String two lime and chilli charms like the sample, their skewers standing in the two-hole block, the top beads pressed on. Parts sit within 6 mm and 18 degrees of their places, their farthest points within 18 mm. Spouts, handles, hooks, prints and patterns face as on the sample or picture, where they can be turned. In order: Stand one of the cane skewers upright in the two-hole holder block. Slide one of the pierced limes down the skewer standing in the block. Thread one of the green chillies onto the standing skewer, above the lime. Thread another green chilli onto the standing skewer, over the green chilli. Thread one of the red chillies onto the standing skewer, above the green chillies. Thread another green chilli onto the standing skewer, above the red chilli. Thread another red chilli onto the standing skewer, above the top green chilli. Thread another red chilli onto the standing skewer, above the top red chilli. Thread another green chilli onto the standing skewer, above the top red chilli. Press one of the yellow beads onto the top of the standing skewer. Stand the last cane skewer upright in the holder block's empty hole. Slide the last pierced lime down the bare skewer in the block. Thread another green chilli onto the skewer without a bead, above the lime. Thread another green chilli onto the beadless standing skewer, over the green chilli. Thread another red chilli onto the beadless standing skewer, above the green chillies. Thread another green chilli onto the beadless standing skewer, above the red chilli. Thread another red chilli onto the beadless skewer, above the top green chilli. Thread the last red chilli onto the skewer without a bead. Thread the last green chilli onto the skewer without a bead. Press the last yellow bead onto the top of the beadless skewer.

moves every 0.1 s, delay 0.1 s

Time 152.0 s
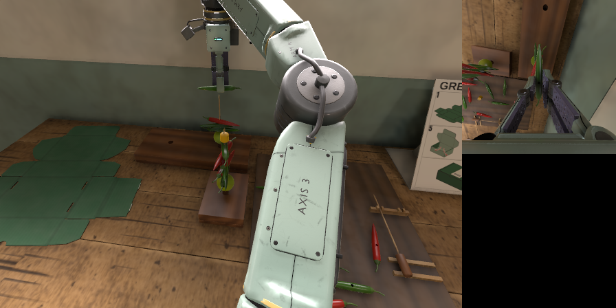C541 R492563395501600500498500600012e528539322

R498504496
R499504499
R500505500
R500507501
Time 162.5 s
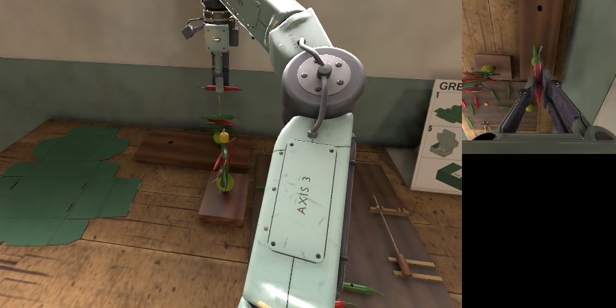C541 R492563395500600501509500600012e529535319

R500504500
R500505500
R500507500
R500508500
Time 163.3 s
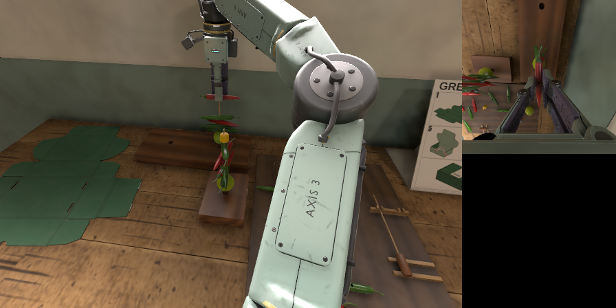C541 R491570394500600500509500600012e533537318

R501522501
R500520500
R500516500
R500511500
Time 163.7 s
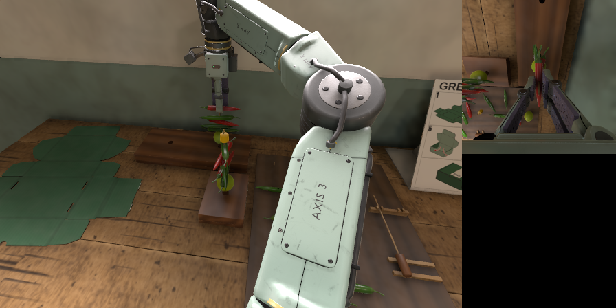C541 R492578394500600500509500600012e536540319

R500507500
hold
hold
hold
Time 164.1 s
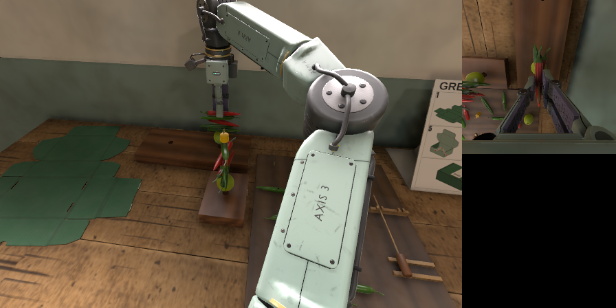C541 R492582394500600500509500600012e538542319

R500501501500500500509
hold
hold
hold
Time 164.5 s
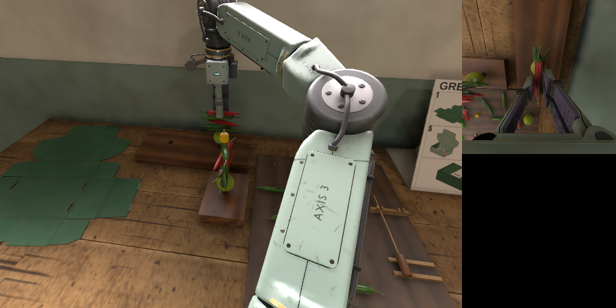C541 R492582394500600500509500600020e537542319

R500497499
R500491499
R507486499
R519483498
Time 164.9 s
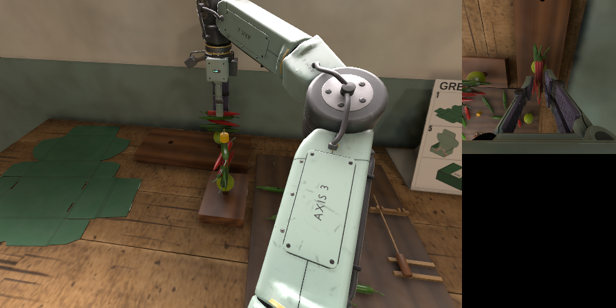C541 R492579394500600500509500600021e537541319

R535486495
R547495489
R552506483500499500500
R551515479
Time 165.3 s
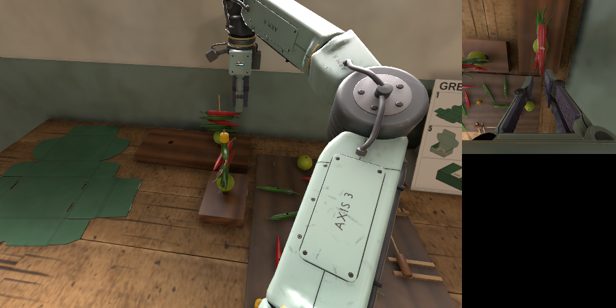C541 R508576390500600501509499600021e544539313

R549521476e540504468
R549523475
R548522475
R549523475
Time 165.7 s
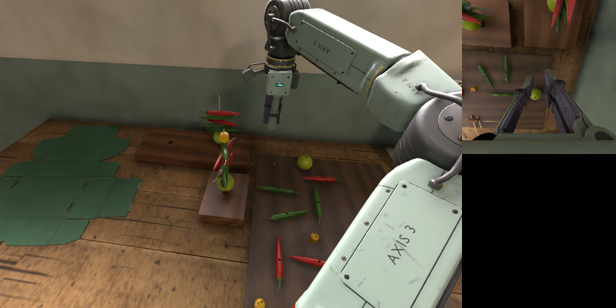C541 R530584380500600501508499600021e562541300

R547523476
R546525476
R542527478
R535527483
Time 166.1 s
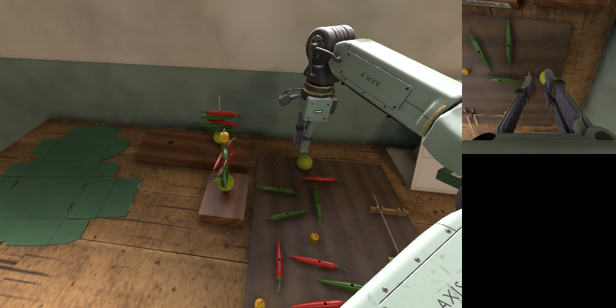C541 R550595369500600501508499600021e576546285

R531527486
R526526488
R520523491
R512516495
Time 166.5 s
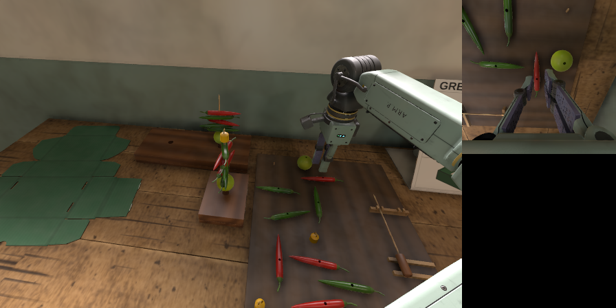C541 R563607363500600501508499600021e582553276

R507508498
R503503499
hold
hold
R500504500500499499500
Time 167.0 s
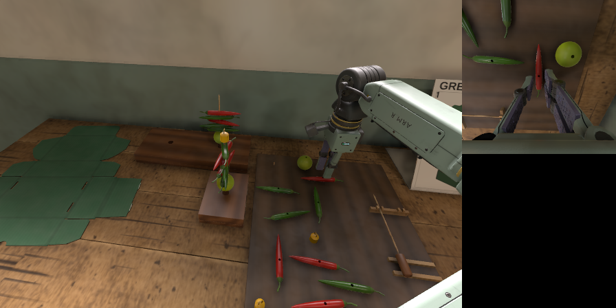C541 R566610362500600501508500600021e584555274

R500508500499499499500
R500513500499499500500
R500515500
R501514500
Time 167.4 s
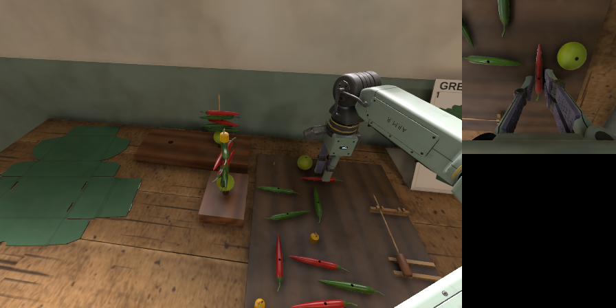C541 R566614362500600500507500600021e584556274

R500509500
hold
hold
R500500500500500500488
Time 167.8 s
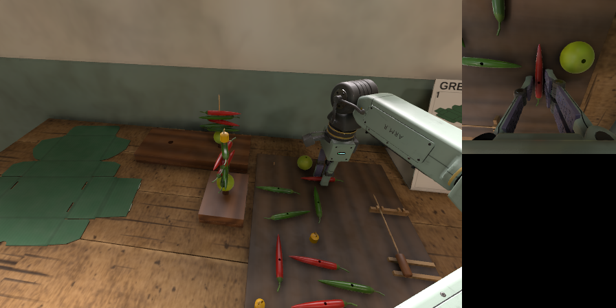C541 R566618362500600500507500600021e585558274

hold
hold
hold
hold
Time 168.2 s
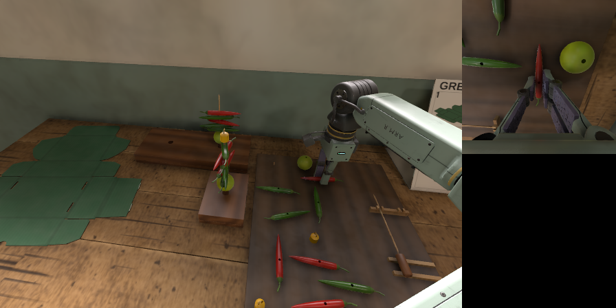C541 R566618362500600500507500600012e585558274

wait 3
R500493500
R500485500
R498472501
R494462503
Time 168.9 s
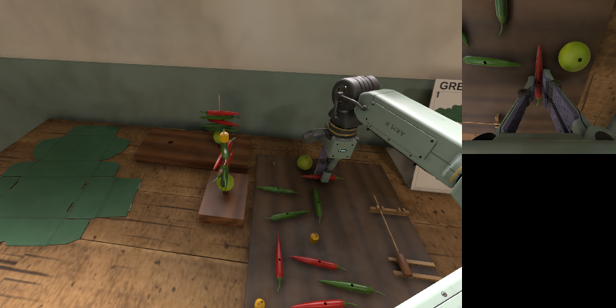C541 R566614362500600500507500600012e584557274

R481455509500503500500
R469456515500506500500
R459458520500506500500
R455464522500506500500
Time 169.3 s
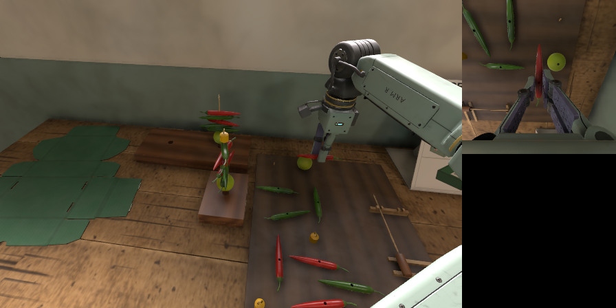C541 R558596366500600500511500599012e579548279

R453466523500507500500
R452465523500508500500
R453466523501507500500
R453467523501507500500
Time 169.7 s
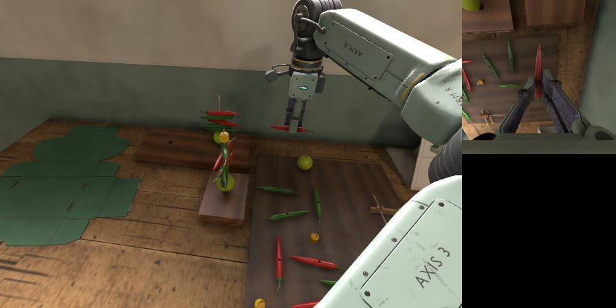C541 R538580376500600499522500598012e567539293

R452468523500507500500
R451470523500507500500
R454478522501505500500
R457486521501504500500
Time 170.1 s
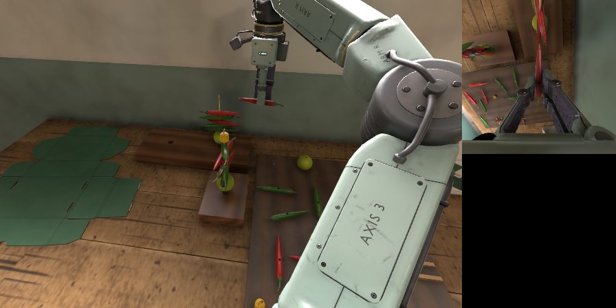C541 R517566386500600499532501595012e549534307

R461494519
R465499517
R473501513
R484502508
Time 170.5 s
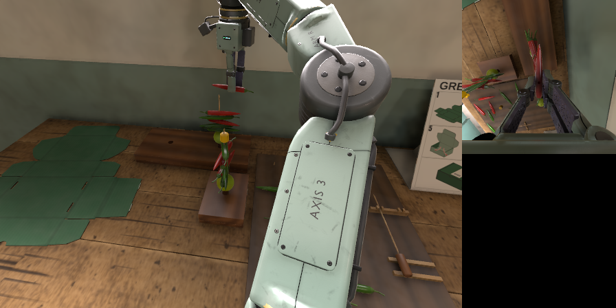C541 R499562394500600500535500594012e531534317

R493501504
hold
hold
hold
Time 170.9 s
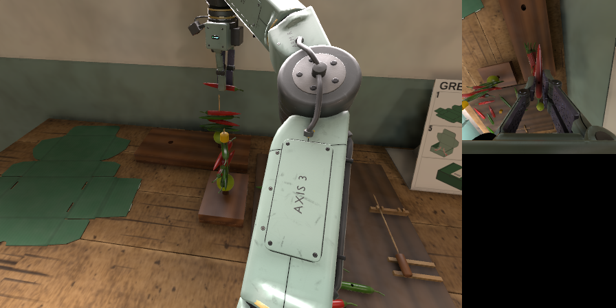C541 R495563397500600500535500594012e527535319

R496501496
R492502493499500500500
R492502493
R495502496
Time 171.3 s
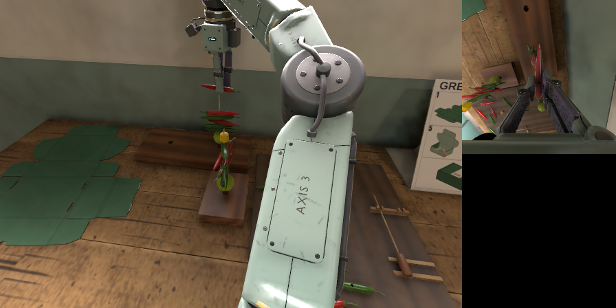C541 R493563395500600500535500594012e528534319

R497503498
R499503499
R500505500
R500507500
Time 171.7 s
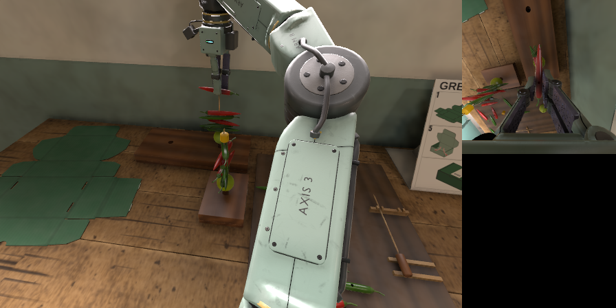C541 R492564394500600499535501594012e529534318

R500510500
R500512500
R500517500
R500521501e508503499
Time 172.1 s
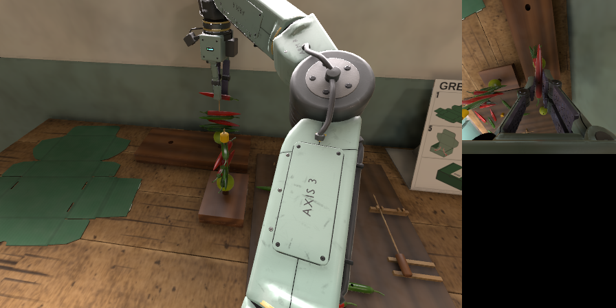C541 R491569394500600499535500594012e531536318

R500520500e508503499
R501517500
R501513501
R500509501
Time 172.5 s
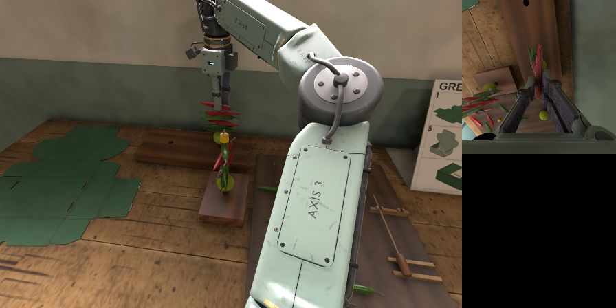C541 R491577394500600499535501594012e535538318

R500505500
hold
hold
hold
R500501500500500500510
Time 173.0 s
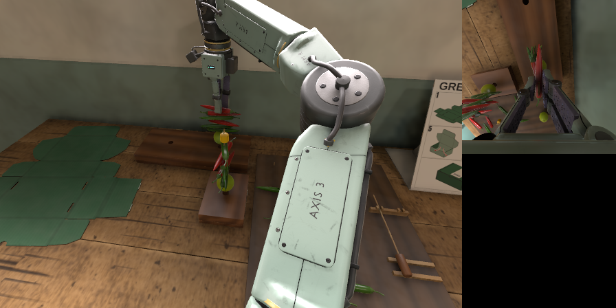C541 R491578394500600499535501594012e535539318

R500501500500500500509
hold
hold
R500496500
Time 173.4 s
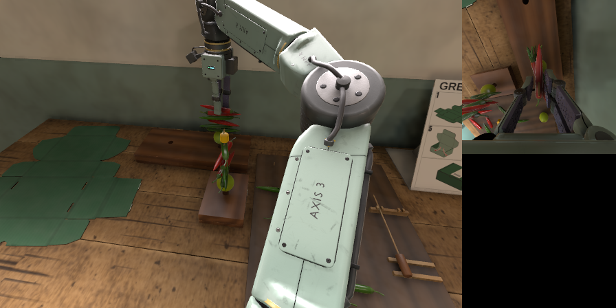C541 R492579394500600499535501594021e535539318

R500489500
R509484497
R524482490
R536488484500504500500e528496483
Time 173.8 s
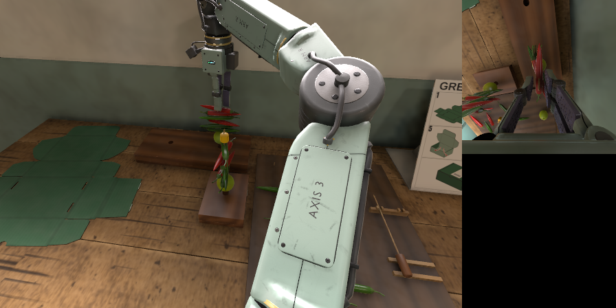C541 R493575393500600499535501594021e535537317

R539497478500511500500e537503479
R538507474500519500500e540503474
R535515471500525500500e541506472
R532518469499528500500e540511472
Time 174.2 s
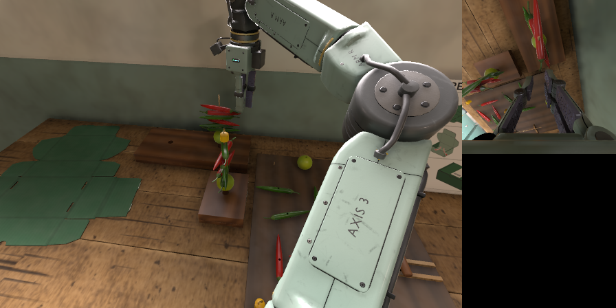C541 R509572384500600500550500587021e550536308

R531520470499528500500e535508470
R531520470499528500500e531503466
R532521469499529500500e531509466
R531519470500529500500e529515469
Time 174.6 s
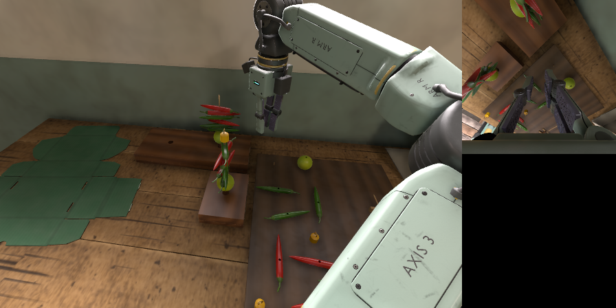C541 R523581371500600500582500558021e566539293

R531520470500529500500
R532521469499529500500
R532522469499529500500
R531524471499526501500
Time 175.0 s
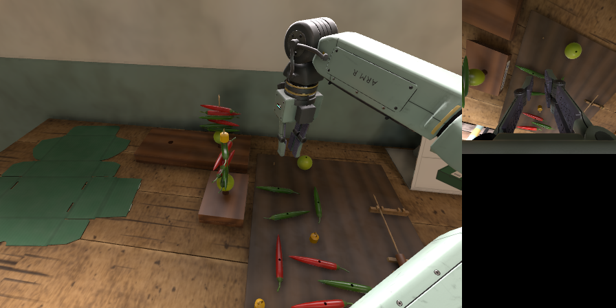C541 R537590357500600500598499518021e578544278

R528526473500521501500
R526528476500514500500
R524528479
R519525484
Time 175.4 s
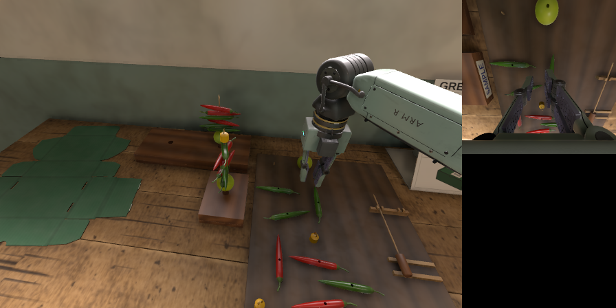C541 R550602345500600501599500486021e584547262

R513518490
R507511494
hold
hold
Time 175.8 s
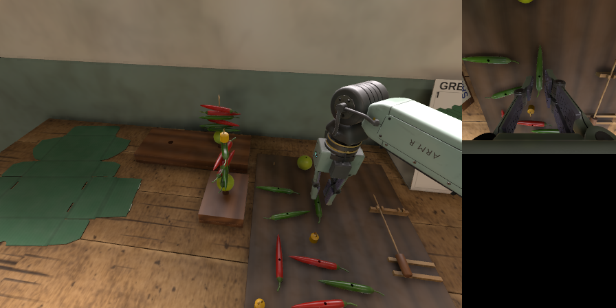C541 R556610340500600500599500485021e587551255

hold
hold
R500504500499501500500
R500508500
R499513500500501500500
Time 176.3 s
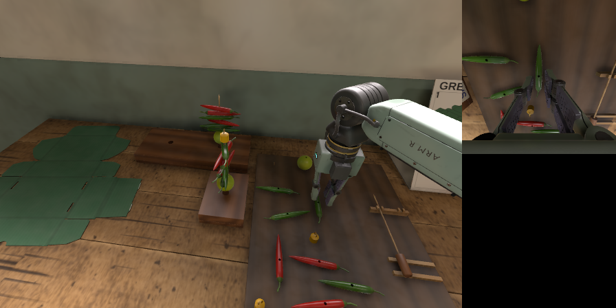C541 R556611340500600500599500485021e587551255

R499516499
R500514500
R501509500
hold
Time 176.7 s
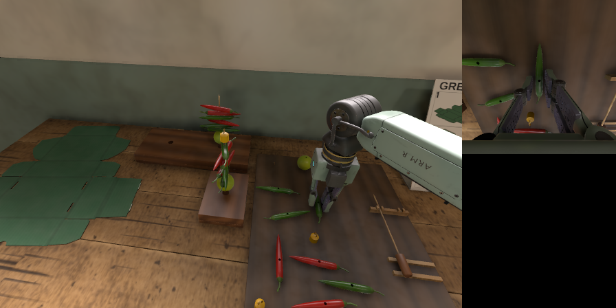C541 R556617340500600500599500484021e588554256

R500501500
R500500500500500500488
hold
hold
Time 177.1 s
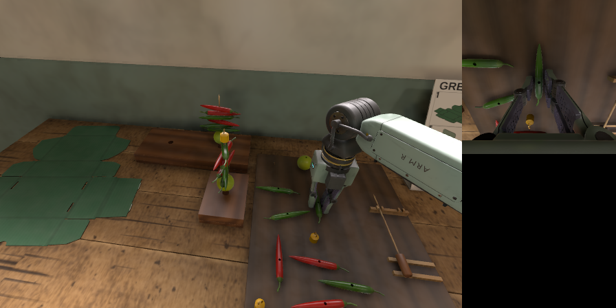C541 R556618340500600500599500484021e588554256

hold
hold
hold
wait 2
R500494500
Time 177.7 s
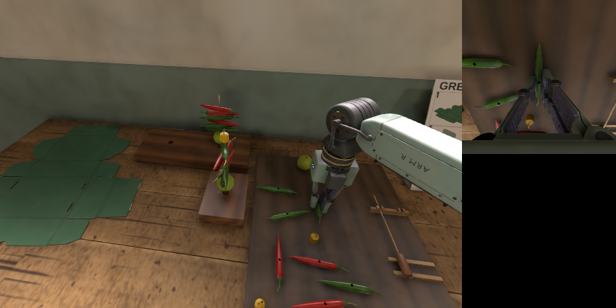C541 R556618340500600499599500484012e588554256

R500485501
R499473502
R496464505500501500500
R491462512500507500500e492484514
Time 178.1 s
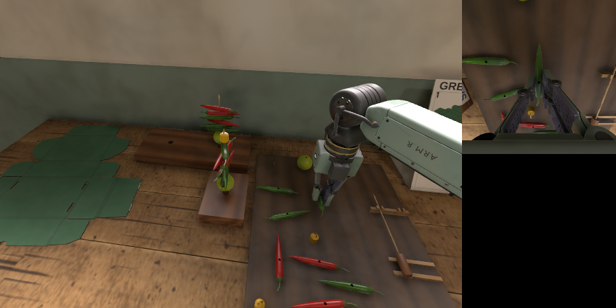C541 R555609341500600500599500484012e587551256

R486463520500515499500e493493526
R481469528500520499500e489492535
R477474534500523500500e483484538
R475475535500524500500e482488540
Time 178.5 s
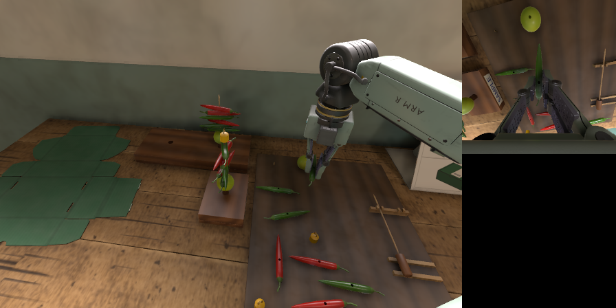C541 R549594350500600499592499461012e583546266

R474474533500524500500e482494540
R472475530501523500500e479490535
R469475528501524500500e475485531
R466475525501524500500e476492533
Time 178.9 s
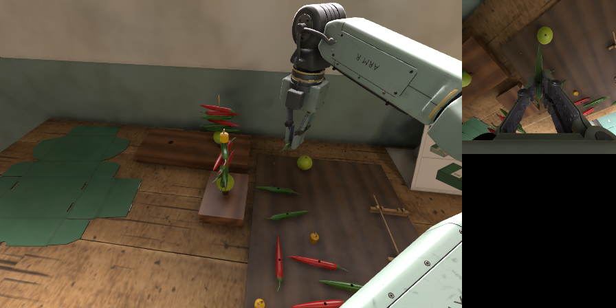C541 R536582365500600499572499430012e574541283

R465475521500523500500e475494531
R462475519500524500500
R461475516501524499500e470488525
R460476516501524499500e471494526
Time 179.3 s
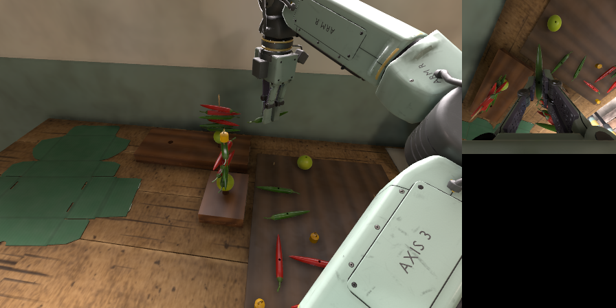C541 R521571374500600499542499409012e562536296

R459480517500523500500e466493526
R458485519500519500500e463492524
R461490520501514500500
R463495521
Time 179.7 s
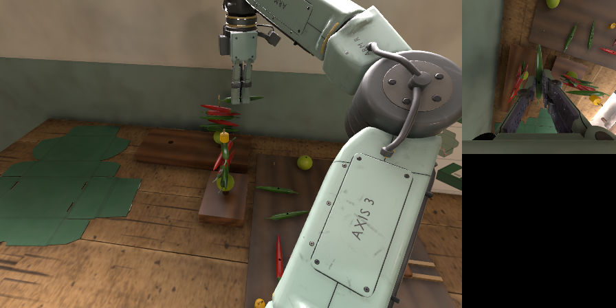C541 R503563382500600499512499401012e547533307

R467499521501502500500
R476502517
R486502511
R495501505
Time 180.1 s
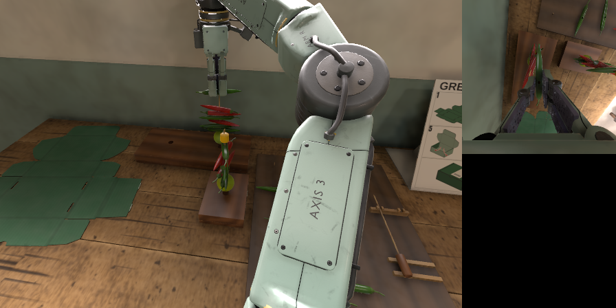C541 R490563389501600499508499400012e533533316

hold
hold
R502501505500500501500
R503501509
R503503509
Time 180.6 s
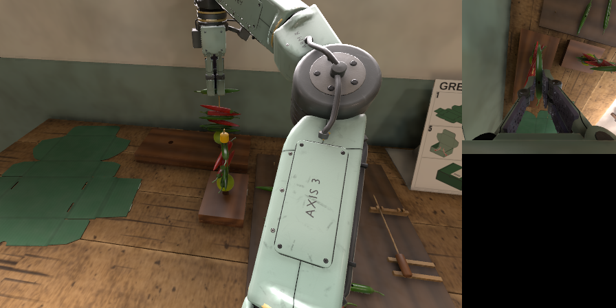C541 R490563391500600500508500400012e531534317

R503503507
R502503503
R500503501
R500505500
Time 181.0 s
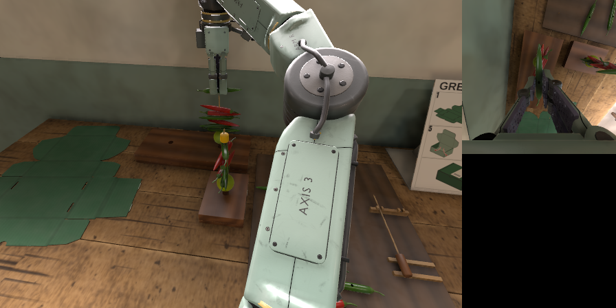C541 R491564394499600500508500400012e529535319

R500507500
R500510500
R500513500
R500517500
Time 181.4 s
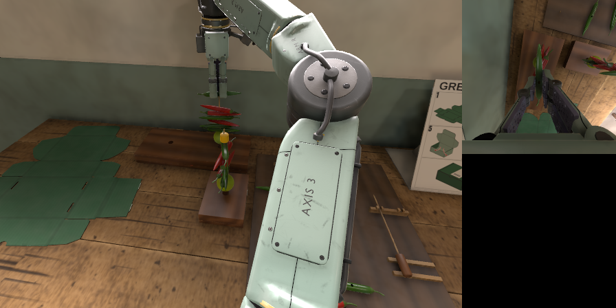C541 R491567394500600500508500400012e531536319

R500518500
R500515500
R500510501
hold
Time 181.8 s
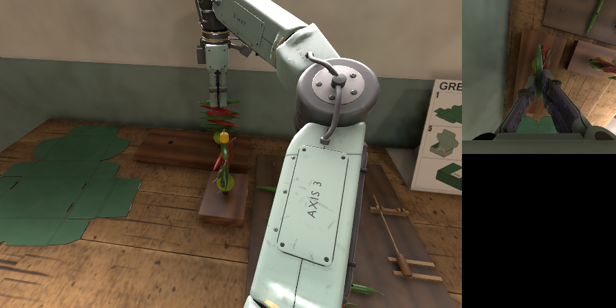C541 R491573394500600500508500400012e534538319

R500502500
hold
hold
R500501500500500500510
R500501500500500500509
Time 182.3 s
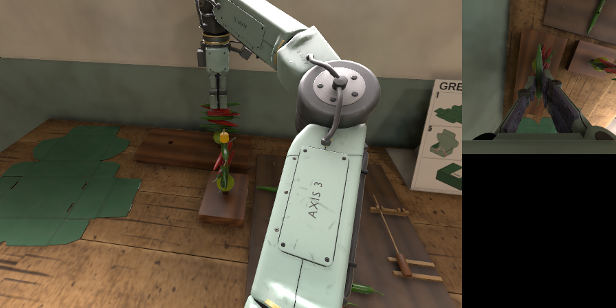C541 R491575394500600500508500400012e534539319

hold
hold
R500499500
R500494500
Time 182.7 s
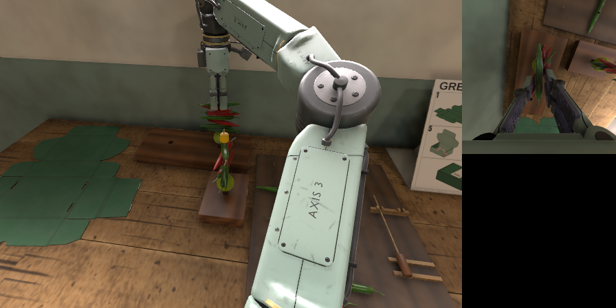C541 R491575394500600500508500400021e534539319

R503487500
R516483501
R531483500
R541492487500499500500
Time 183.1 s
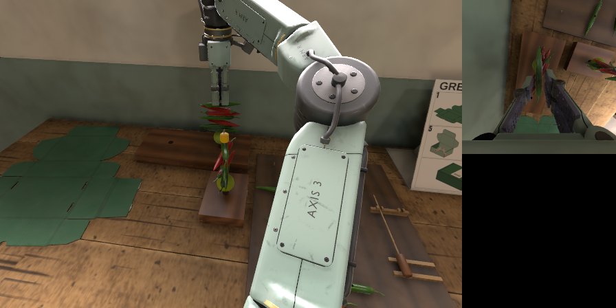C541 R493570394500600500508500400021e534537318

R542504471500497500500
R538513457500496500500
R530518450499496500505
R527520448499496500500
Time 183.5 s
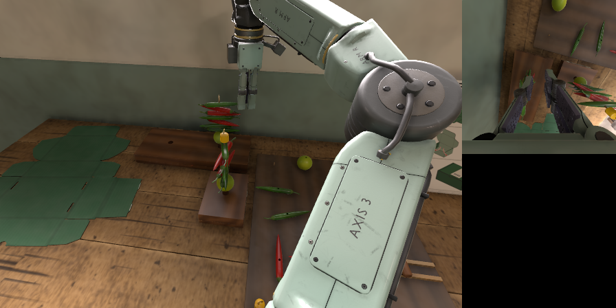C541 R512572380500600501512501401021e557536301

R527521447499496500500e544509455
R526521447499496501500
R526521447499496500500
R526520448499496500500
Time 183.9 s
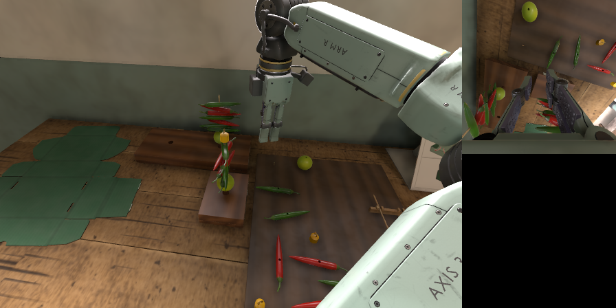C541 R524581358500600501518501402026e574539280

R527521447498496500500
R527523448498495501500
R525524452499496501500
R523526457499497500500e517525453
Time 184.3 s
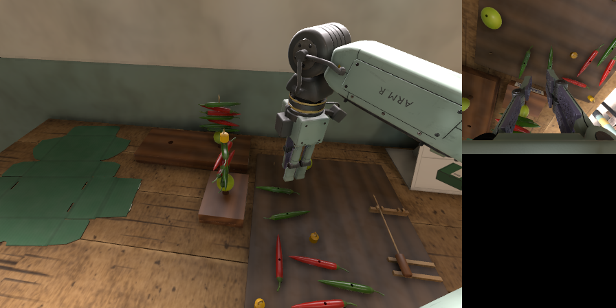C541 R534589338500600500524500403026e583544263

R520527465
R518528471499499500500
R515526476499499500500
R511521482
